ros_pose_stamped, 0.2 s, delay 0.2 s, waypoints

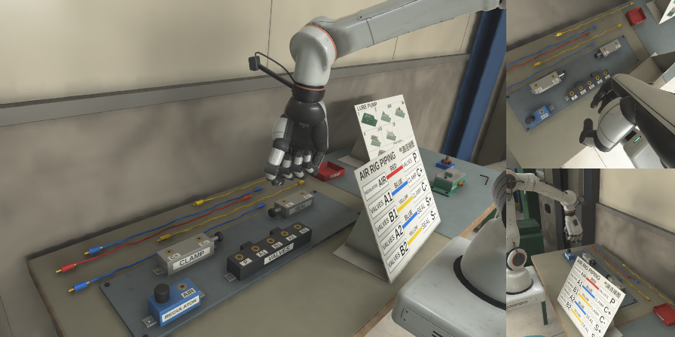R 464 238 282, -17 58 -80, 38 -71 -59, 17, tips 25 40 154, 24 94 156, 9 62 106, -14 57 94, -30 55 85. Base. Camera 6 741 627, 65 -63 -42, -68 -73 5
pose: {position: {x: 0.4638, y: 0.2379, z: 0.2821}, orientation: {x: -0.925, y: -0.210, z: 0.019, w: 0.315}}
gripper: {position: 0.0166}
thumb: {thumb_x: 0.0245, thumb_y: 0.0399, thumb_z: 0.1545}
index: {index_x: 0.0244, index_y: 0.0935, index_z: 0.1563}
middle: {middle_x: 0.0088, middle_y: 0.0621, middle_z: 0.1056}
ring: {ring_x: -0.0139, ring_y: 0.0572, ring_z: 0.0941}
little: {little_x: -0.0300, little_y: 0.0553, little_z: 0.0847}
base: {forward: 0.0000, left: 0.0000, turn_left: 0.000}

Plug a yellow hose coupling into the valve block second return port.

pose: {position: {x: 0.5363, y: 0.2433, z: 0.2383}, orientation: {x: -0.920, y: -0.296, z: -0.048, w: 0.251}}
gripper: {position: 0.0165}
thumb: {thumb_x: 0.0246, thumb_y: 0.0400, thumb_z: 0.1544}
index: {index_x: 0.0239, index_y: 0.0932, index_z: 0.1560}
middle: {middle_x: 0.0087, middle_y: 0.0624, middle_z: 0.1054}
ring: {ring_x: -0.0145, ring_y: 0.0571, ring_z: 0.0941}
little: {little_x: -0.0296, little_y: 0.0553, little_z: 0.0848}
base: {forward: 0.0006, left: 0.0004, turn_left: 0.000}
